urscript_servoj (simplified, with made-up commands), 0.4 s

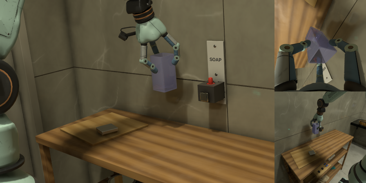R joints 0 11 105 -4 34 10, 526 -5 224, 36 -3 -93, 93 -11 36, 57, tips 0 -37 145, 33 16 146, -32 16 145. Torso joints 246. Base. Camera -345 -784 448, 67 70 -25, 70 -71 -10
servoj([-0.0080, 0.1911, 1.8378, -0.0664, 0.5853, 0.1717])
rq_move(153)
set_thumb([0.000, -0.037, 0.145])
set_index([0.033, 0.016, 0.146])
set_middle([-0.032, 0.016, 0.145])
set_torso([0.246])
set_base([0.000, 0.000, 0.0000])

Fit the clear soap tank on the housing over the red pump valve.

servoj([0.1948, 0.2076, 1.6567, 0.1313, 0.7622, -0.2511])
rq_move(179)
set_thumb([0.000, -0.008, 0.133])
set_index([-0.009, -0.003, 0.122])
set_middle([0.009, -0.003, 0.122])
set_base([0.000, 0.000, 0.0001])
